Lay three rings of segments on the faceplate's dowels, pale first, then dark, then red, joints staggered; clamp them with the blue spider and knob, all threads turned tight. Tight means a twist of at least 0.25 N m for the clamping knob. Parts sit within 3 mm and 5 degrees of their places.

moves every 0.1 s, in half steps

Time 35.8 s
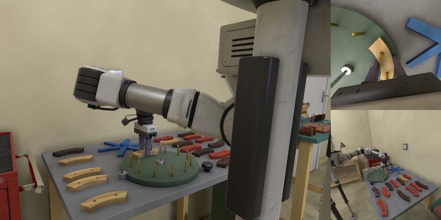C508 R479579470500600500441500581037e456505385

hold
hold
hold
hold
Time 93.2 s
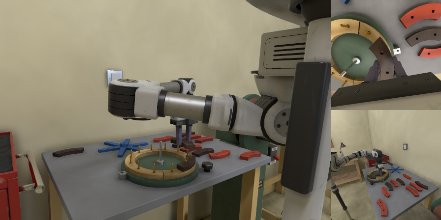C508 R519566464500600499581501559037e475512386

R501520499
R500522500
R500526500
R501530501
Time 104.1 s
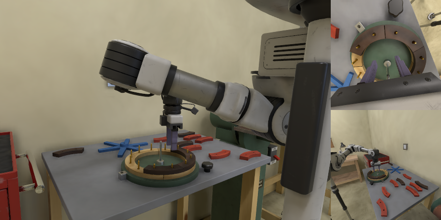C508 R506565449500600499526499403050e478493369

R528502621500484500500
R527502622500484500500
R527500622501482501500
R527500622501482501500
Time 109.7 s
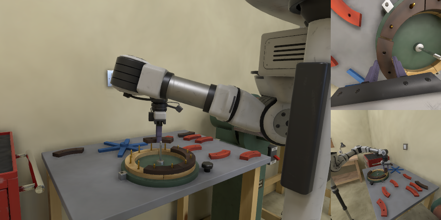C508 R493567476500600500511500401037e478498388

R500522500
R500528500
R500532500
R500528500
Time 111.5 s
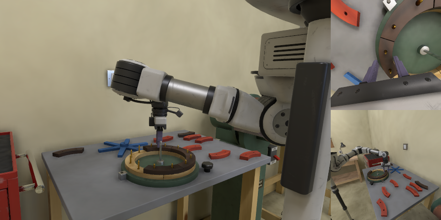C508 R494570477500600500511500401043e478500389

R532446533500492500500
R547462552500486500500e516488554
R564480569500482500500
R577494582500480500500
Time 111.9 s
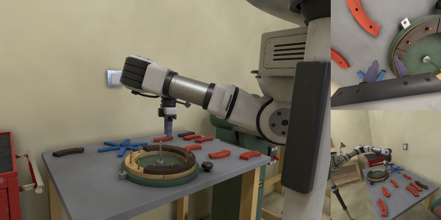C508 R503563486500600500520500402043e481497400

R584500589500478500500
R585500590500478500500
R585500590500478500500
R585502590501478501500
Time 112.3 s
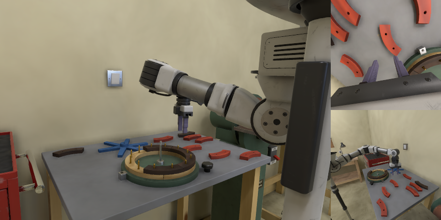C508 R524563508500600499538499407043e492497421

R585502590503476500500
R585500590503476500500
R585504590500478500500
R584512589500478500500
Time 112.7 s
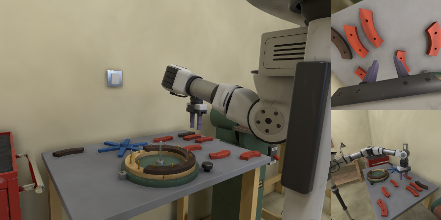C508 R542564527500600499553499415043e509500440

R577528582501480501500
R564542569501484501500
R547548552501488501500
R529538533503492500500
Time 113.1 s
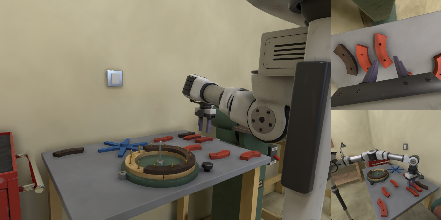C508 R555572540500600499562500422043e528507453

R512522519503494500500
R503508509
R503502503500500500500
hold
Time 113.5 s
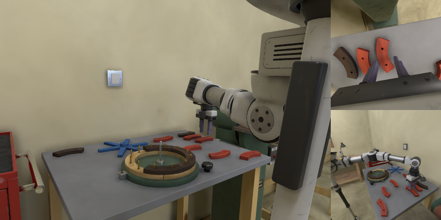C508 R556574542500600500563500423043e532510455

hold
R497500500 B504501500
B516502500
B531503500
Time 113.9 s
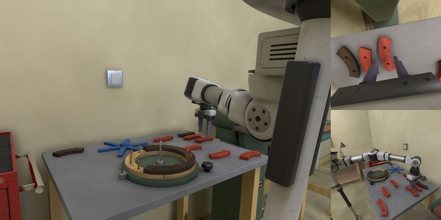C508 R553573544500600500563500423043e530510457

B545503500
B554504500
B555504500
B549504500
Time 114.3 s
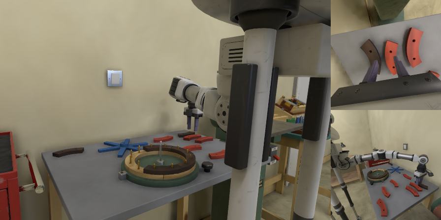C508 R540574560500600500563500423043e517510473

B537503500
B522502500
hold
hold
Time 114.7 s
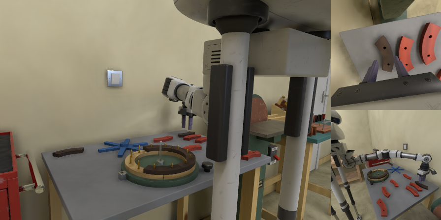C508 R533574568500600500563500423043e509510482

hold
R500500500
hold
hold
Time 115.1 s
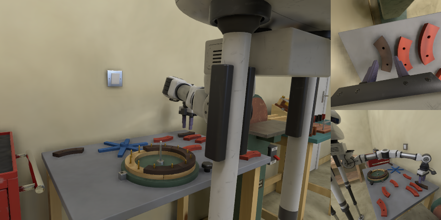C508 R534574568500600500563500423043e510510481

hold
R501510499500502500500
R503522497500504500500
R503530497
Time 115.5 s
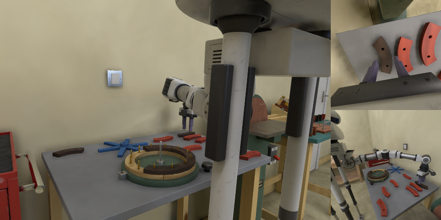C508 R534577567500600500562500422043e509511481

R501530499
R500528500
R500526500
R500522500
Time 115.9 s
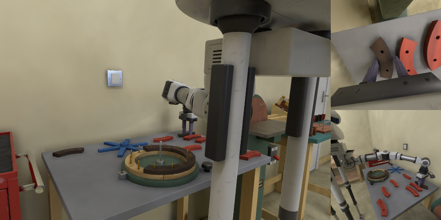C508 R534583567500600500562500421043e509513481

R501516499
R500508500
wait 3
R500500500500500500460
R500500500500500500460
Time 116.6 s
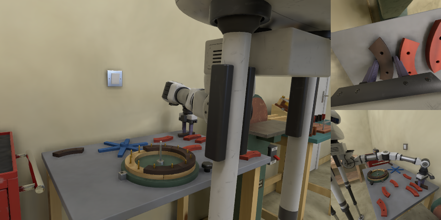C508 R534584567500600500562500421043e509515481

R500500500500500500460
hold
R500500500500500500462
hold
R500494500
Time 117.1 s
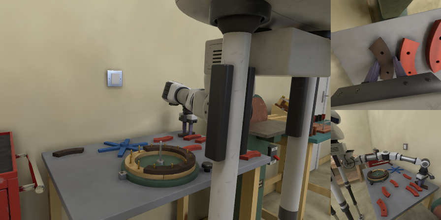C508 R534584567500600500562500421037e509515481

R500480500
R494456491500508500500
R486430474500518500500
R474418453500532500500
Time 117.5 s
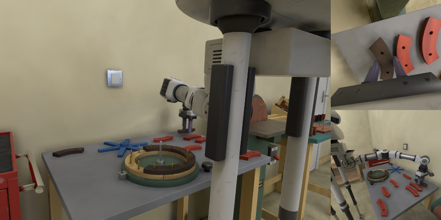C508 R533576565500600500557500418037e506509479

R458426432499548499500
R446450410499562499500
R438476396499574499500
R435492387499580499500
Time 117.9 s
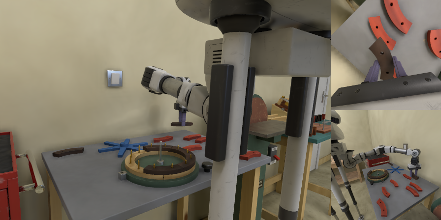C508 R524565550500600501525501403037e486500465

R434498386497580500500
R434500386497580500500
R432500387499580499500
R431500386499582499500
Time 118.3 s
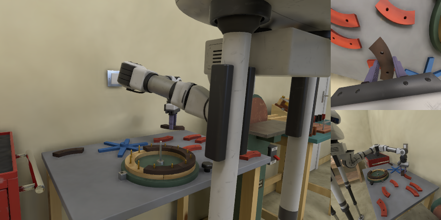C508 R510564526500600500467500406037e468498443

R434500386499582499500
R434500386499580499500e448516378
R432500387500580500500
R432500387500580500500
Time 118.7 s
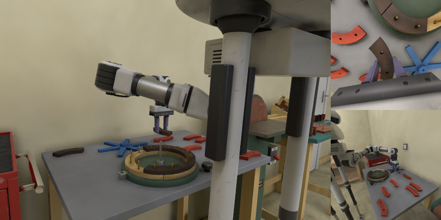C508 R496564502500600500420500440037e456500418

R434500386497582500500
R434500386497580500500
R434500389500580500500
R438500396500574500500
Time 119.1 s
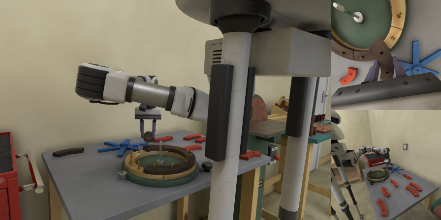C508 R480564476500600500400500502037e453503389

R446500410497564500500
R460500433497548500500
R475500457500532500500
R486500477500518500500
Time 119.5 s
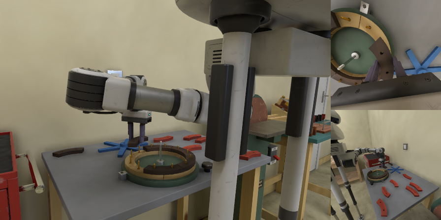C508 R471564461500600500407500538037e456506372

R493500490
hold
hold
hold
R501506499
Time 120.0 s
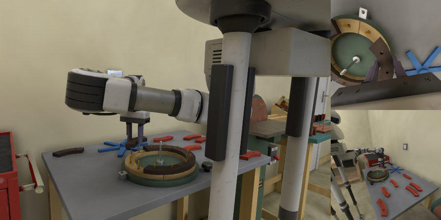C508 R470564459500600500409500540037e457507370

R500512497e499516496
R500514497e499516496
R500516497
R500520500
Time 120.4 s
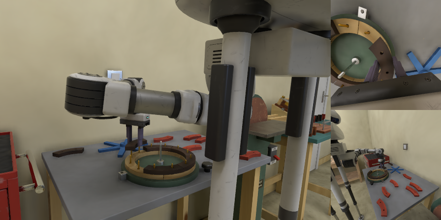C508 R470567459500600500408500540037e457509370

R500522500
R499526501
R500530500
R500530500
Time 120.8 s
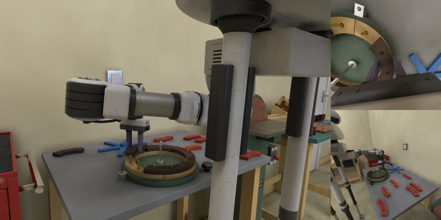C508 R470572459500600500408500540037e456512370

R500524500
R500512500
R500504500
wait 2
R500502500500500500513
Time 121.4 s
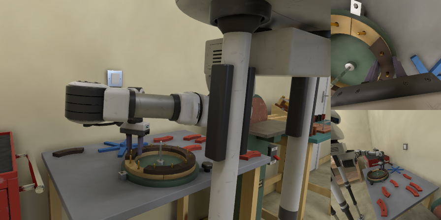C508 R470575459500600500408500540037e456513370

hold
hold
hold
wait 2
R500492500
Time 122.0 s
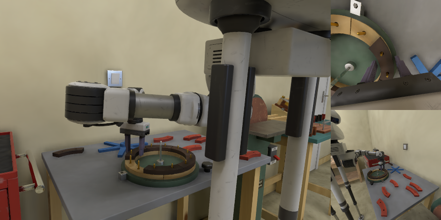C508 R470576459500600500408500540050e456513370

R499480501
R490470504500502500500
R476462507500504500500
R455468514500508500500
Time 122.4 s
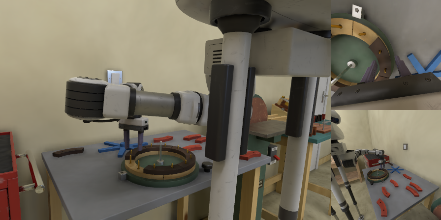C508 R469571459500600500409500541050e456511370

R430484523500514500500
R408498529500518500500
R391502534500520500500
R382500537500522500500
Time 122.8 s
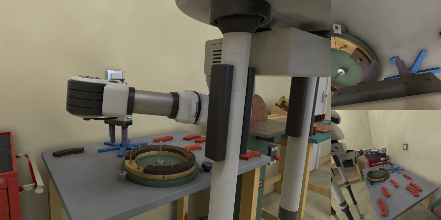C508 R453568464500600500414500551050e455511376

R381500538499524501500
R381502538500524503500
R381502538501522501500
R379502537501522501500
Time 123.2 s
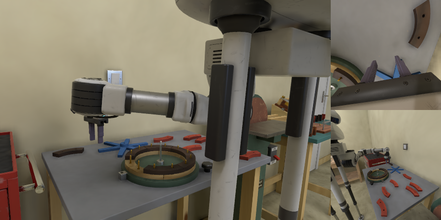C508 R424568473501600500425501566050e452512388

R379502537500524503500
R391508534500522503500
R406520530500518503500
R428528523500512503500
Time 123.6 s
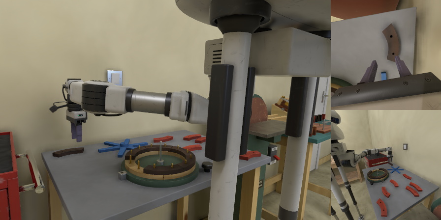C508 R402570480501600500436501577050e452514406

R453528515500508503500
R474520508
R490510504501502501500
hold
